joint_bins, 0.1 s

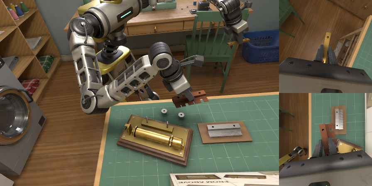R joints 48 36 -26 104 -117 99 -5, 511 -188 959, 35 35 -87, 71 -71 0, 20. L joints 95 39 -94 85 -115 92 94, 574 273 959, 32 36 -88, 74 -67 0, 15. Torso joints 368. Base. Camera 648 -627 1413, -46 55 -70, 82 56 -10

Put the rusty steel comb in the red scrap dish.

121 139 136 130 134 126 123 21 128 128 128 128 128 128 128 17 128 128 128 128
